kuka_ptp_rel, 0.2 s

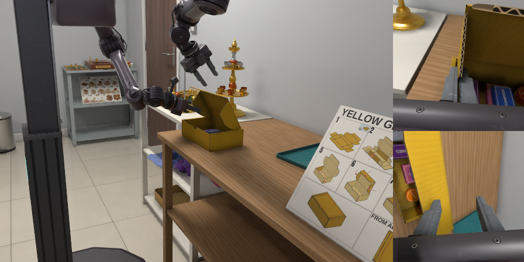R joints 72 28 -95 108 -69 -57 69, 498 -42 261, 62 2 -79, 78 3 62, 50. L joints 29 17 -103 70 69 -44 53, 506 71 110, 93 8 -35, 10 -100 3, 2. Torso joints 926. Base. Camera -169 -1249 456, 44 85 -28, 89 -45 2

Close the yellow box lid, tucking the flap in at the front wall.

R: PTP_REL {A1 -0.05, A2 -0.21, A3 -0.01, A4 -0.19, A5 -0.05, A6 -0.03, A7 0.04}
L: PTP_REL {A1 0.00, A2 0.09, A3 0.04, A4 0.03, A5 -0.10, A6 0.05, A7 0.11}
L: GRIP(0.0)
